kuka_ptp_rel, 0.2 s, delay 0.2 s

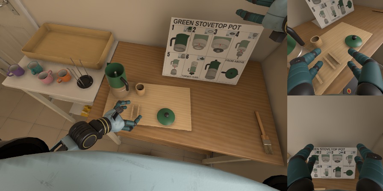R joints 91 79 -83 133 -147 60 -20, 558 -274 448, 94 -1 -34, -1 -100 0, 105, tips 19 -60 131, 19 61 131, -19 60 131, -19 -60 131. L joints -43 29 -17 135 21 -31 67, 322 90 108, 63 -53 -57, -69 -72 -11, 64, tips 19 39 131, 19 -42 131, -19 -40 131, -19 41 131. Torso joints 843. Base. Head 8 62. Camera 114 8 674, 47 7 -88, 14 -99 0

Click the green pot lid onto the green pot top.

R: PTP_REL {A1 0.01, A2 0.03, A3 0.01, A4 0.06, A5 0.00, A6 0.03, A7 0.01}
R: GRIP(104.7)
L: PTP_REL {A1 15.14, A2 -6.35, A3 -6.60, A4 -9.33, A5 5.93, A6 -11.39, A7 -3.77}
L: GRIP(39.0)
L: SET_thumb({thumb_x 0.0, thumb_y -11.2, thumb_z -1.1})
L: SET_index({index_x 0.0, index_y 16.7, index_z -2.0})
L: SET_middle({middle_x 0.0, middle_y 15.5, middle_z -2.0})
L: SET_ring({ring_x 0.0, ring_y -15.4, ring_z -2.0})
